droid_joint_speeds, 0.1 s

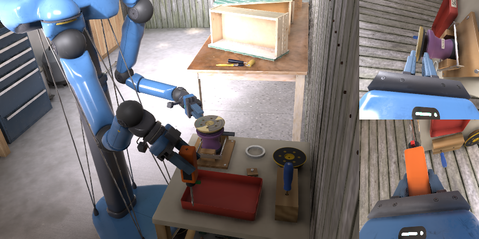R joints 26 26 111 28 -97 -26, 631 -369 1094, 71 18 -69, -24 97 0, 46. L joints 3 -33 115 99 -41 -11, 404 89 947, 80 -60 0, 0 0 -100, 20. Torso joints 684. Base. Camera 1063 -1038 1720, -48 71 -51, 86 50 -11

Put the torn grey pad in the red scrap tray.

[0.00, 0.01, -0.01, 0.00, 0.01, 0.00, 0.61, 0.00, 0.01, -0.01, -0.01, 0.00, 0.01, 0.79, 0.000, 0.000, 0.000, 0.00]
